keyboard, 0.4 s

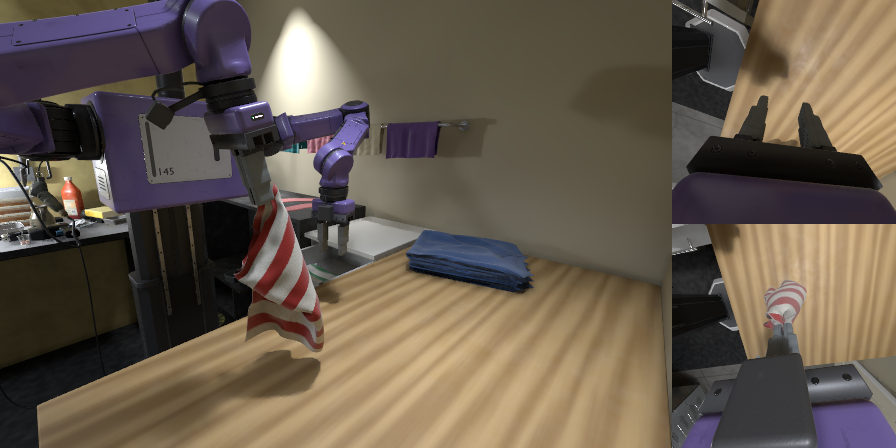R -110 74 442, 19 96 18, 72 -1 -69, 2. L -6 254 720, 0 100 0, 88 0 -48, 44. Base. Camera 1230, 0 26 97, 100 -1 0

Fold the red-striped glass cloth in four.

R> a16 r27 w5 i1 l1 x1
